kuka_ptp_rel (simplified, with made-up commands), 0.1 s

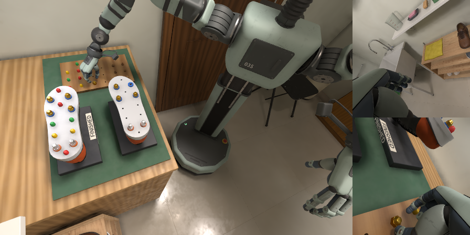R joints 142 63 -56 80 -38 -7 -45, 314 -662 59, 0 0 -100, 97 -26 0, 15, tips 12 20 104, 13 59 105, 5 36 62, -8 34 55. L joints 150 21 49 97 56 -18 -17, 546 135 379, 0 0 -100, -100 0 0, 81, tips 13 10 103, 18 -89 104, 3 -89 105, -11 -90 102. Torso joints 810. Base. Camera 750 -158 737, -53 -8 -84, -38 91 15

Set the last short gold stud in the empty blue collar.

R: PTP_REL {A1 -0.56, A2 0.77, A3 0.70, A4 -0.60, A5 0.19, A6 -0.02, A7 -0.30}
R: GRIP(15.0)
